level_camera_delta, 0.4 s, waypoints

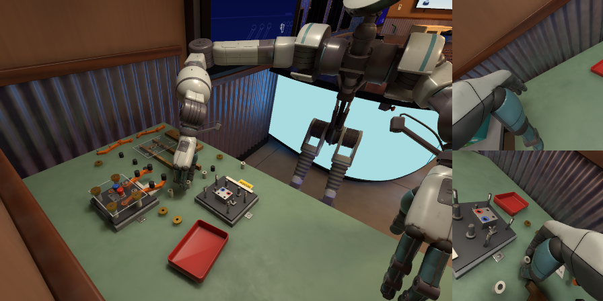R -120 569 626, 0 100 0, -31 0 -95, 14, tips 22 34 154, 23 83 155, 9 54 93. L 311 359 221, -1 100 0, 55 1 84, 119, tips 21 14 152, 30 -130 154, 6 -130 154. Base. Camera 600, 2 56 83, 100 -4 0

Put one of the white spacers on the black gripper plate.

R500500500500500500491t500506500i501495500m500500500 L500500500
